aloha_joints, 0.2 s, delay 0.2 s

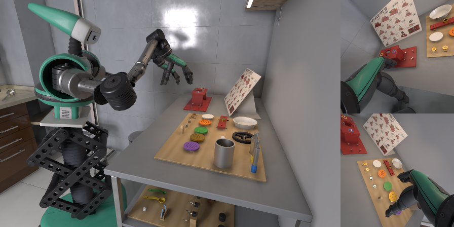R joints 89 51 -51 112 -116 99 -132, 526 -194 272, 0 0 -100, 100 0 0, 96, tips 15 -12 123, 21 106 124, 4 106 125, -13 107 122, -28 104 102. L joints 65 34 -32 102 39 -99 34, 589 191 187, 0 0 -100, -100 0 0, 96, tips 15 12 123, 21 -106 124, 4 -106 125, -13 -107 122, -28 -104 102. Torso joints 215. Base. Camera 265 -1069 447, 24 91 -35, 97 -25 0
[1.127, 0.597, -0.557, 1.787, 0.679, -1.728, 0.588, 1.00, 0.015, 0.012, 0.123, 0.021, -0.106, 0.124, 0.004, -0.106, 0.125, -0.013, -0.107, 0.122, -0.028, -0.104, 0.102, 1.559, 0.898, -0.896, 1.946, -2.019, 1.722, -2.296, 1.00, 0.015, -0.012, 0.123, 0.021, 0.106, 0.124, 0.004, 0.106, 0.125, -0.013, 0.107, 0.122, -0.028, 0.104, 0.102, 0.215, 0.000, 0.000, 0.000]

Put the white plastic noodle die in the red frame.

[1.246, 0.584, -0.527, 1.809, 0.714, -1.829, 0.590, 1.00, 0.015, 0.012, 0.123, 0.021, -0.106, 0.124, 0.004, -0.106, 0.125, -0.013, -0.107, 0.122, -0.028, -0.104, 0.102, 1.676, 0.863, -0.844, 1.925, -1.973, 1.822, -2.305, 1.00, 0.015, -0.012, 0.123, 0.021, 0.106, 0.124, 0.004, 0.106, 0.125, -0.013, 0.107, 0.122, -0.028, 0.104, 0.102, 0.180, 0.000, 0.000, 0.000]
